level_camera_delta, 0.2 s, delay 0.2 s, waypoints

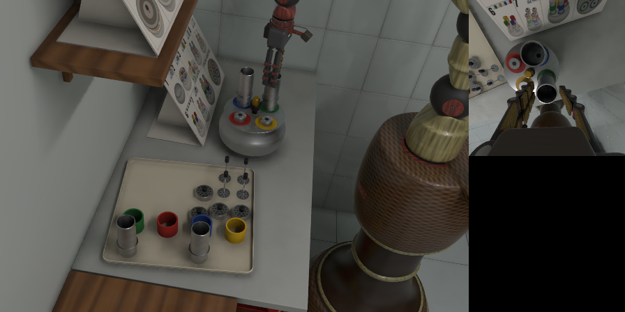R 210 919 1334, 1 100 0, 39 0 92, 57. Camera 1168, 6 69 72, 100 -9 0

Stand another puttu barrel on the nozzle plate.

R495460485500500501500
